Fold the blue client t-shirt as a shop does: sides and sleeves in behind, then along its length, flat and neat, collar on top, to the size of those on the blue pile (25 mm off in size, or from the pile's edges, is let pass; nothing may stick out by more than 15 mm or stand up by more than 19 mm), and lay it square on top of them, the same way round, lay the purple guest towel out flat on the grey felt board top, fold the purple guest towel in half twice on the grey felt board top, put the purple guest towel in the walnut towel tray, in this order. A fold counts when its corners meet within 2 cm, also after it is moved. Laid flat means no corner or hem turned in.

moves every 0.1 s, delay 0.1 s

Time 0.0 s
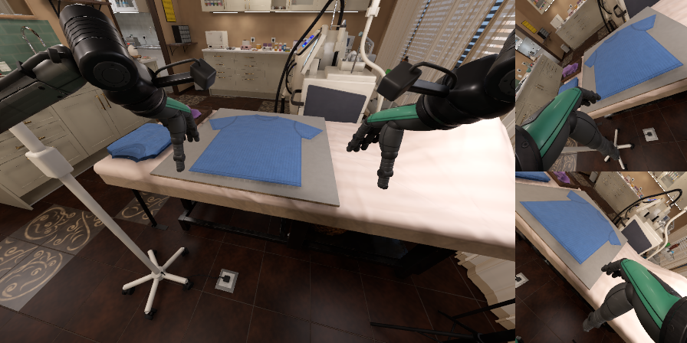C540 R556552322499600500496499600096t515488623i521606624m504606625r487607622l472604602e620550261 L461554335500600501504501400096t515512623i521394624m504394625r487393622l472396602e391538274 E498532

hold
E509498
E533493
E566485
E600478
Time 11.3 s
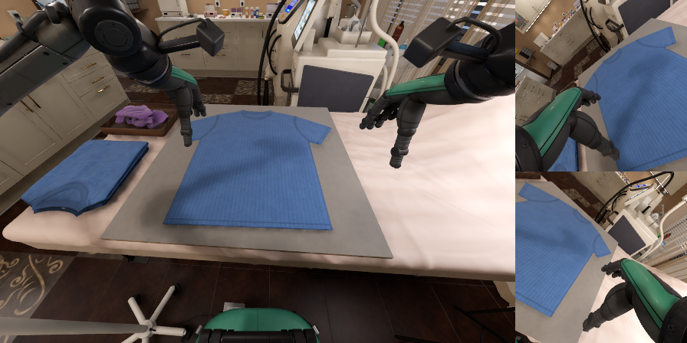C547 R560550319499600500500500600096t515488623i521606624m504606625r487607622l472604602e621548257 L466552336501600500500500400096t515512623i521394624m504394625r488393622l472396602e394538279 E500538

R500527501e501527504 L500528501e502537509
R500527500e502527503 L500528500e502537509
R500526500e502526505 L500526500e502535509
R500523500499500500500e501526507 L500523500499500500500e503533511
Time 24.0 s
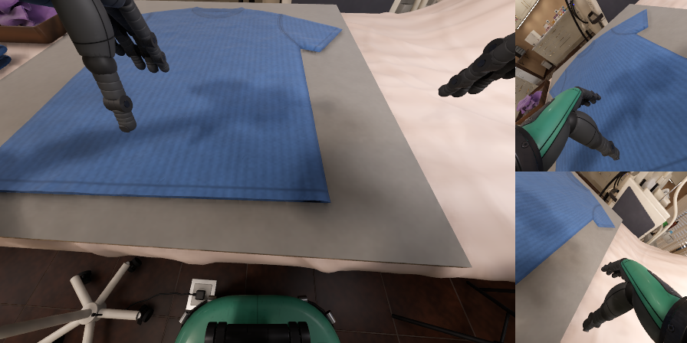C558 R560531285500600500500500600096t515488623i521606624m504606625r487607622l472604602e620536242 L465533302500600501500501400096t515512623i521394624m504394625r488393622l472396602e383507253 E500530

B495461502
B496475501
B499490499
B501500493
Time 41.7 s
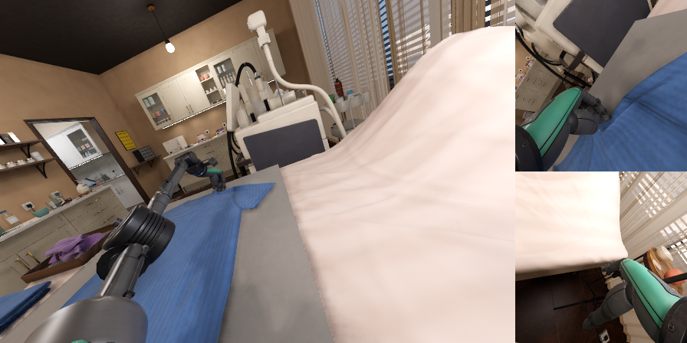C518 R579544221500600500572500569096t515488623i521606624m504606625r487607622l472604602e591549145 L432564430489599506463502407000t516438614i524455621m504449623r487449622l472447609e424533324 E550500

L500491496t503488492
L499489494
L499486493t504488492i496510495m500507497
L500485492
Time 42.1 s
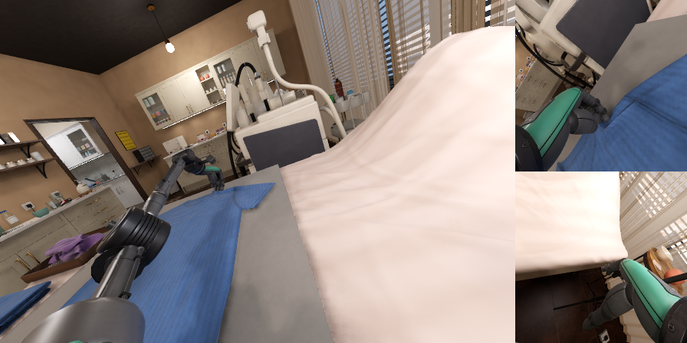C518 R579544221500600500572500569096t515488623i521606624m504606625r487607622l472604602e591549145 L431560428489599506464502407000t515438614i523454622m504449623r487450622l472448609e422533323 E550500

L500485492
L500485492i496507496r500501500l500501500
L500484492
L500486493t503493496i496505498m501503499r500499500l500499500
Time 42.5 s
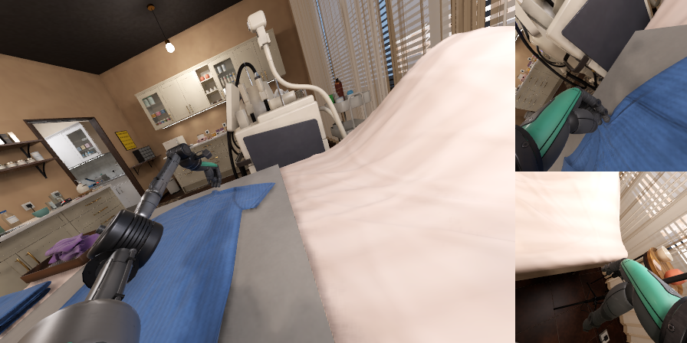C518 R579544221500600500572500569096t515488623i521606624m504606625r487607622l472604602e591549144 L432554425489599507463502407000t516436613i524457621m504452622r487451622l472449609e419533322 E550500

Lt501500501i497502499m501501500
L500498499t500506505i498499500m500499501
Lt499514508i500498500m500497501
Lt499515509i501498500r500499500l500499500
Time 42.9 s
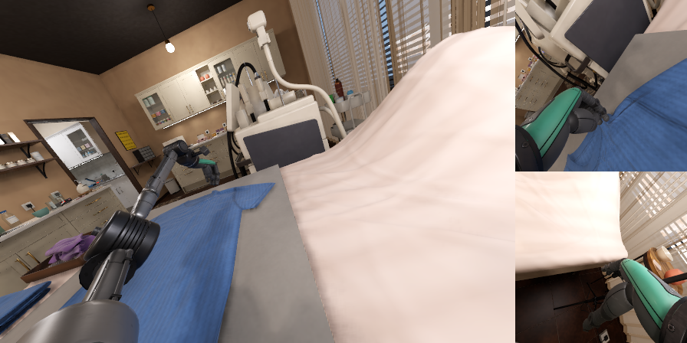C518 R579544221500600500572500569096t515488623i521606624m504606625r487607622l472604602e591549144 L431551424489599506464502407000t515436615i522453622m504451623r487450622l472447609e418532321 E550500

Lt498520510i501495500m499495501r500497500l500497500
L499501500500499499500t498528511i501490501m499491502r500493500l500495500
L499502500t498526510i501489501m499490502r500493500l500495500
L499503500499498499500t497527508i502491501r500495500l500494500
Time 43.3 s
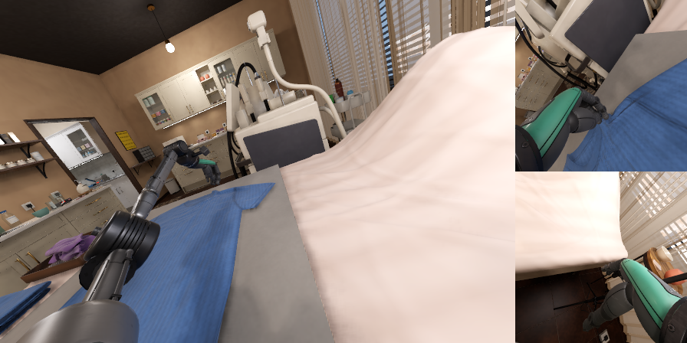C518 R579544221500600500572500569096t515488623i521606624m504606625r487607622l472604602e591549145 L431551424490599506464502407000t514439618i523449621m503449623r487445622l472444609e418532321 E550500

L499503500499498499500t498525507i503488502m499489502r500494500l500493500
L499504499499498499500t497524507i503492502m499491502r500497500l500496500
L498504499500498499500t497526506i503487503m499488502r500493500l500493500
L498504500500498499500t499516503i499495502m501496501r500498500l500498500
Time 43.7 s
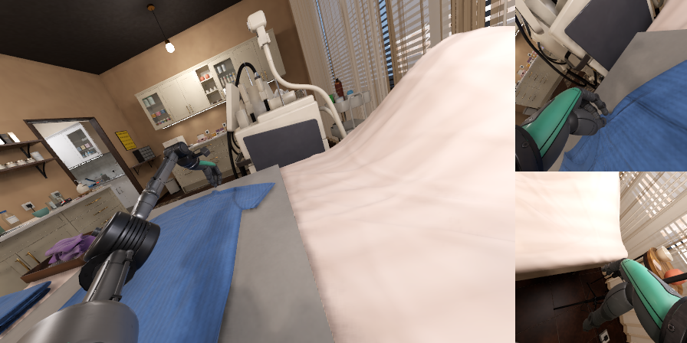C518 R579544221500600500572500569096t515488623i521606624m504606625r487607622l472604602e591549144 L431553424491599505467501406004t512459624i526440623m502439624r487439622l472437609e417532321 E550500

L498504500499498499500t500514500i498492501m501493500r500493500l501493500
L499504500499498499500t501506500i497499501m501499500r500499500l501499500
L499504500499498499500t501508499i498494500m500495500r500494500l500494500
L498504500499498499500t502502499i498499500m500499500r500498500l500498500
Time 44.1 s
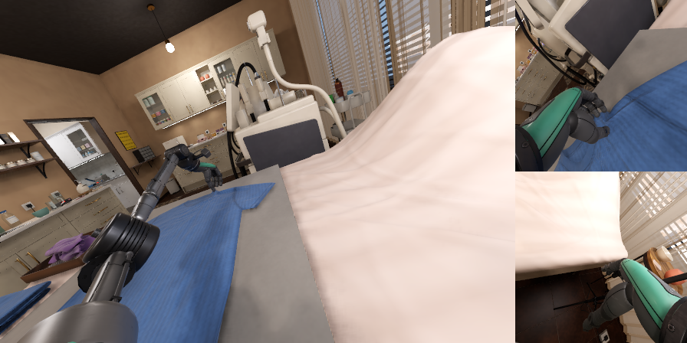C518 R579544221500600500572500569096t515488623i521606624m504606625r487607622l472604602e591549144 L431555424492600504469501405025t512473625i524433625m503433625r487433622l473431610e417533321 E550500

L498504499499498498500t501507499i499494500m500494500r500493500l500493500
L499504499500498498500t501503500i499497501m501497501r500497500l500497500
L499504500500498499500t501507500i499492500m501492500r500493500l500493500
L499503500499498499500t501504500i499496500m500496500r500496500l500496500
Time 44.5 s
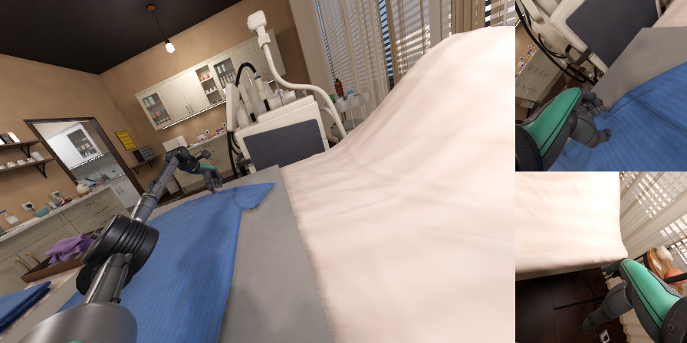C518 R579544221500600500572500569096t515488623i521606624m504606625r487607622l472604602e591549144 L430557424494600503472501404037t514479625i522427625m504428626r487427622l473425610e416534320 E550500

L499503500499497499500t501508500i499493501m500492500r500492500l500492500
L499503500t501503500i499498501m500498500r500497500l500497500
L499503500500498499500t501507500i500494500m500494500r500493500l500494500
L499503500t500503500i500497500m500497500r500497500l500497499
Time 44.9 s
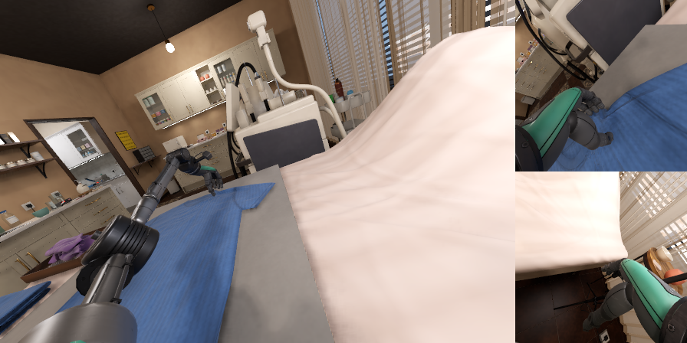C518 R579544221500600500572500569096t515488623i521606624m504606625r487607622l472604602e591549144 L430558424495600501475500403049t515485625i521421626m504421625r487420622l472418610e416534320 E550500

L499502499499499499500t500508500i500493500m500492500r500493500l501496500
L499501499
Lm500496500
Ll500497499
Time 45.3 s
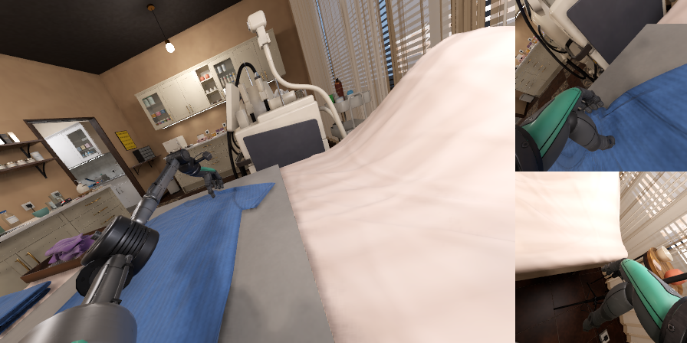C518 R579544221500600500572500569096t515488623i521606624m504606625r487607622l472604602e591549144 L429559424497600500477500403065t515493625i521414626m504413625r487413622l473413610e416534320 E550500

hold
Li500499500
L500502500
L500507500
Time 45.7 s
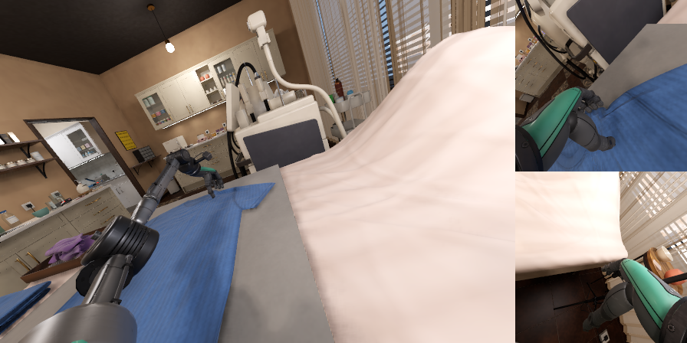C518 R579544221500600500572500569096t515488623i521606624m504606625r487607622l472604602e591549144 L429559424497600500477500403066t515494625i521413626m504413625r487413622l473410609e416534320 E550500

L499510500
L499511500
L500509499
Li500499500r500501500l500502501
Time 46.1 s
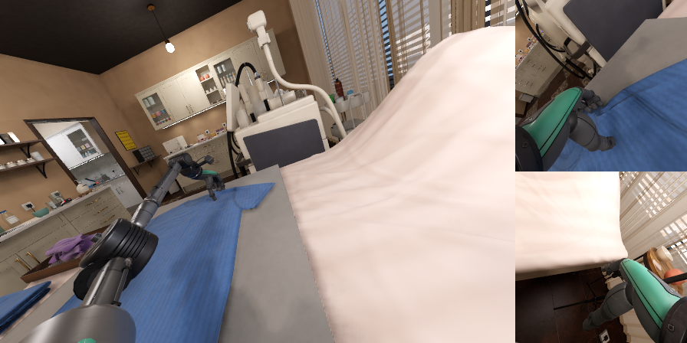C518 R579544221500600500572500569096t515488623i521606624m504606625r487607622l472604602e591549145 L429563424497600501477500403066t515494625i521413626m504413625r487413622l473410609e415536320 E550500

Lt501495500i500502500m500502500r500505500l500505501
Lt501491500i500504500m501503500
Lt501489500i500505500m501504500
Lt501491500r500502500l500502499
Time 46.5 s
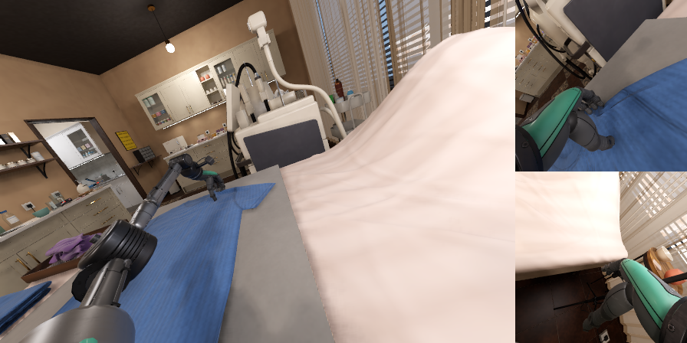C517 R579544221500600501572500569096t515488623i521606624m504606625r487607622l472604602e591550145 L430563424497600501477500403062t514491625i521415626m504413625r487417622l473415610e414536320 E550500

Lt501495500i500503500m500504500r500503500l500503499
L499504501r500504500
Lt501498500i500501500r500502500l499501500
Lt501499500r500499500l499498501
Lt501501500i500499500m500501501r500496500l500496500
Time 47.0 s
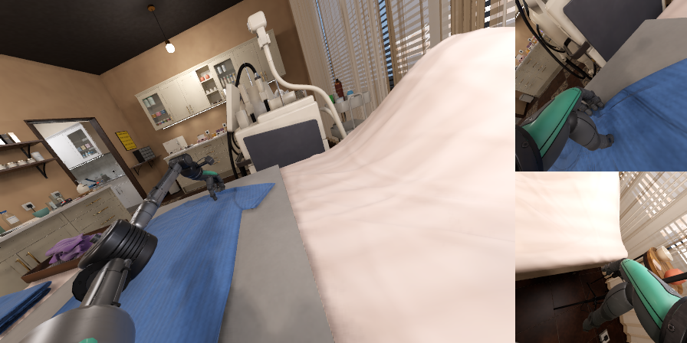C517 R579544221500600501572500569096t515488623i521606624m504606625r487607622l472604602e591549145 L430563424497600501476500403058t514489625i521417626m504416625r487421622l473418609e414536320 E550500

Lt501500500i500500499
Lt501498500i500501500r500502500l500502500
Lt501493500i500504500m500502500r500504500l500505500
Lt501489499i500505500m500503500
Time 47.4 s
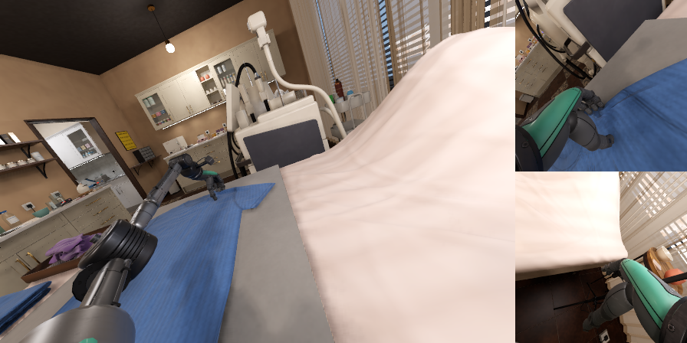C517 R579544221500600501572500569096t515488623i521606624m504606625r487607622l472604602e591549145 L430563424497600501476500403058t514490625i521417625m504416625r487418622l472415609e414536320 E550500

Lr500502500
Lt501489499i500504500m500504500r500503500l500502500
Lm500505500r500504500l500503500
Li500503500m500506500l500503500
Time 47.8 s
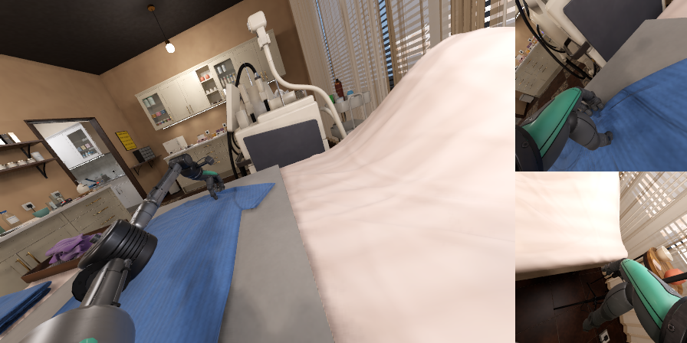C517 R579544221500600501572500569096t515488623i521606624m504606625r487607622l472604602e591549145 L430563424497600501476500403049t515484624i521422625m504416625r487422622l472420609e414536320 E550500

Lt501495500r500503500l500503500
Lt501494500i500503500m500505500r500503500
Lt501495500i500502500l500502500
Lt501491499i500503500m500505500r500503500l500502500
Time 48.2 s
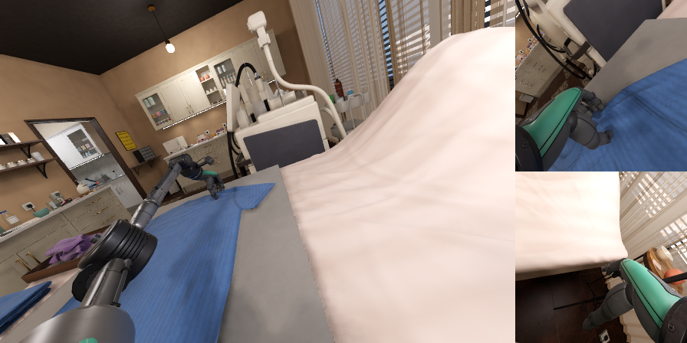C517 R579544221500600501572500569096t515488623i521606624m504606625r487607622l472604602e591549145 L430563424497600501476500403044t515482624i521425625m504420625r487426622l472424609e414536320 E550500

Lt501492499l500503500
Lt501490499i500503500m500504500r500502500
Lm500504500r500502500l500502500
Lt501491499i500504500m500504500r500503500l500502500
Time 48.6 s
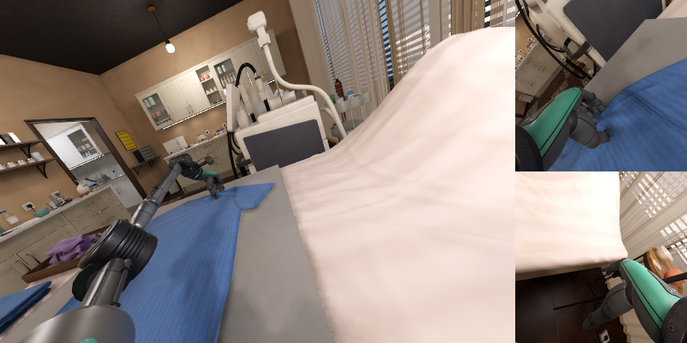C517 R579544221500600501572500569096t515488623i521606624m504606625r487607622l472604602e591549145 L430563424497600501476500403038t515479624i521428625m504423625r487428622l472427609e414536320 E550500

Li500503499m500504499l500503500
Lt501491498i500504499m500504499r500503500
Lm500504500l500502500
Lt501493499i500501500
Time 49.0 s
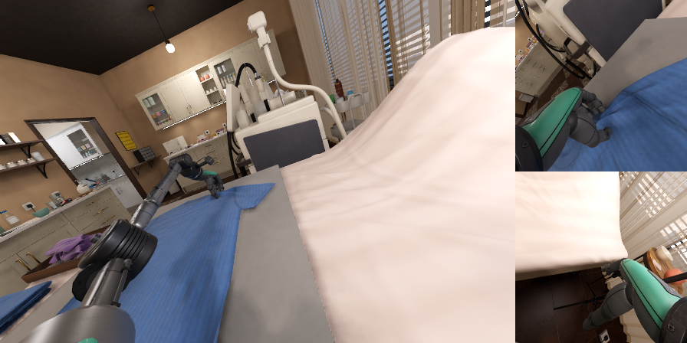C517 R579544221500600501572500569096t515488623i521606624m504606625r487607622l472604602e591549145 L429563424497600500477500403031t515476624i521432624m504428624r487431622l472430609e414536320 E550500

Lt501496500r500502499l500502500
L500503501t500498500i500499500
hold
Lt500499500i500499501r500501500l500501500
Li500499501
Lt500501501i500498501m500499501r500497500l500497500
Lt501499500i500499500r500499500l500499500
Lt501495499i500502500m500501500r500502500l500502500
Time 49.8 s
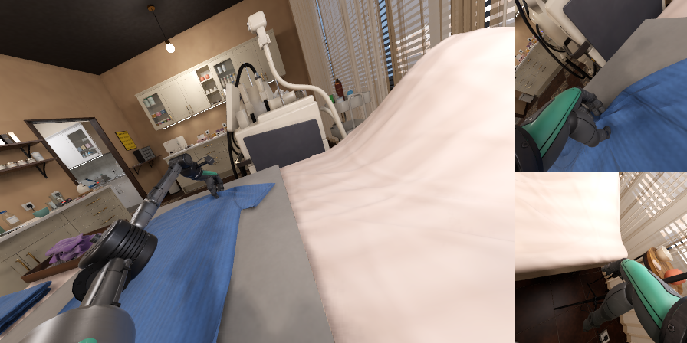C517 R579544221500600501572500569096t515488623i521606624m504606625r487607622l472604602e591549145 L430563424497600501477500403029t515475624i521432625m504429625r487434621l472432609e414536320 E550500

Lt501490498i500505499m500503499
Lt501491498
Lt501491498
Lt501492498i500502499r500501500
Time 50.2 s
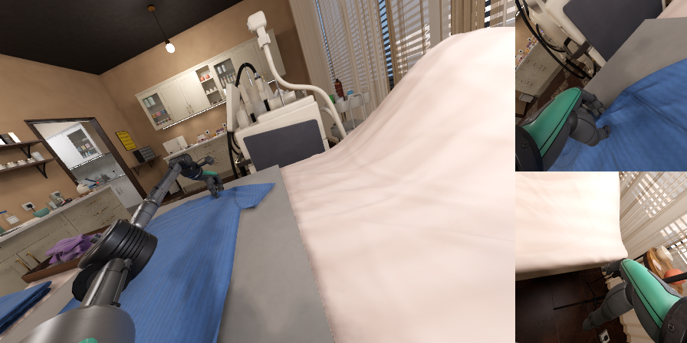C517 R579544221500600501572500569096t515488623i521606624m504606625r487607622l472604602e591549145 L429563424497600501477500403023t515472624i521436625m504431624r487435621l472434609e414536320 E550500

Ll500501500
Lt501494499i500501500
hold
Lm500501500r500501500
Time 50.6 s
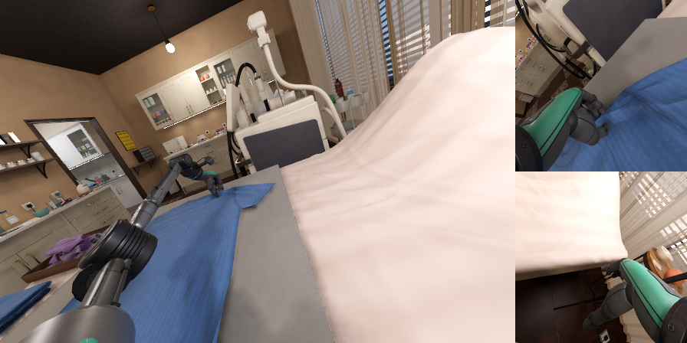C517 R579544221500600501572500569096t515488623i521606624m504606625r487607622l472604602e591549145 L429563424497600501477500403018t515468623i521437624m504432624r487436621l472435609e414536320 E550500

Lt501495499i500501500m500502500l500501500
Lr500502500
Li500501500
Lt501495499i500501500
Lm500502500l501501500
Lt501494499i500501500
Li500501500r500501500
Lt501491498i500503499m500503500l500501500
Lt501490497i500504499r500502500
Ll500501500
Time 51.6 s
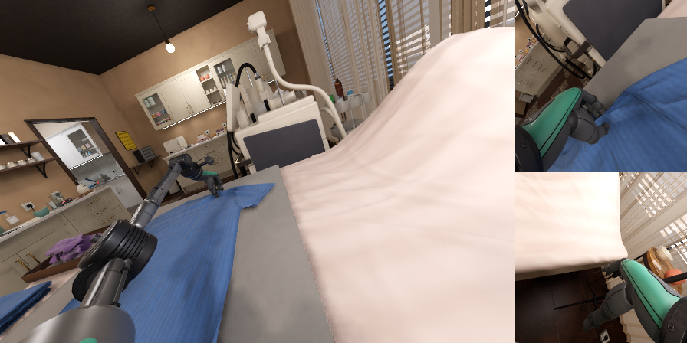C517 R579544221500600501572500569096t515488623i521606624m504606625r487607622l472604602e591549145 L429563424497600500477500403014t515466623i521440624m504434624r487438622l473437609e414536320 E550500

Lt501492498m501503500l500501500
Li500502500l500501500
Li500503500r500501500l500501500
Lt501493498i500504499m500503500r500502500l500502500
Lr500503500
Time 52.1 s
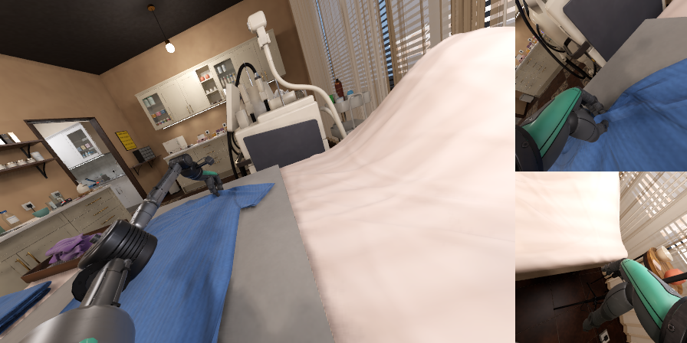C517 R579544221500600501572500569096t515488623i521606624m504606625r487607622l472604602e591549145 L429563424497600501477500403007t516462622i521442624m504437624r487440622l473439609e414536320 E550500

Lt501492498i500504499l500502500
hold
Li500504499m500503500
Lt501491497i500505498m500503499r500502500l500501500
hold
Ll500501500
Li499505499
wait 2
Lm500502500r501502499
hold
Ll500501500
Lt501491497i500505498
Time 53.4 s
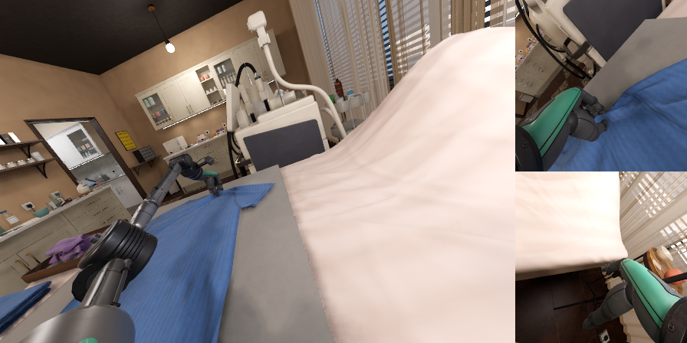C517 R579544221500600501572500569096t515488623i521606624m504606625r487607622l472604602e591549145 L430563424497600501476500403004t515461623i521443625m504440624r488443622l472443609e414536320 E550500

L500502501
hold
L500501501
hold
L500500500
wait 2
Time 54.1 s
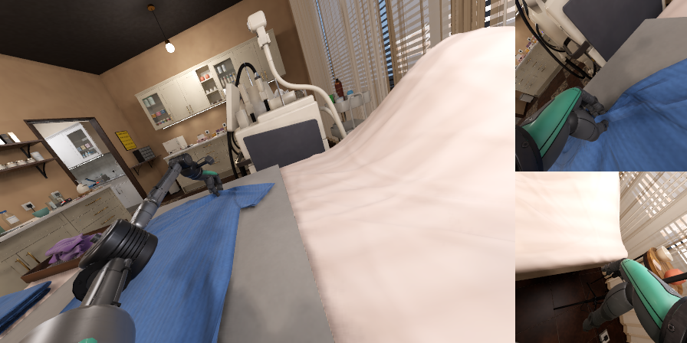C518 R579544221500600500572500569096t515488623i521606624m504606625r487607622l472604602e591549145 L429563424497600500477500403004t515461623i521443624m504440624r488443622l472443609e414536320 E550500

L500499501
hold
hold
Lt501491497
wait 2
L500498500
L500497499
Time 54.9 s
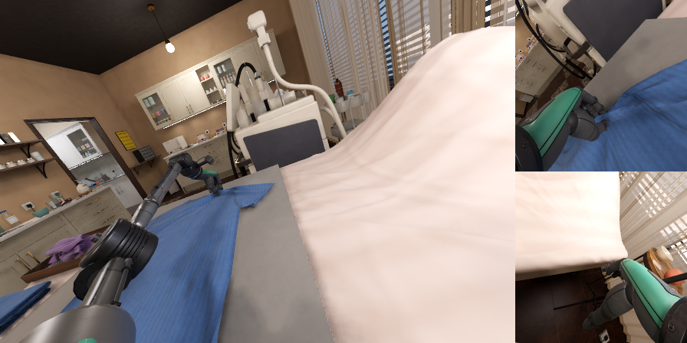C518 R579544221500600501572500569096t515488623i521606624m504606625r487607622l472604602e591549145 L429563424497600500477500403004t516461623i521443624m504441624r488443622l472443609e415536320 E550500

L500495499
L500494499t501491497
L500493498r500501500
L500492498
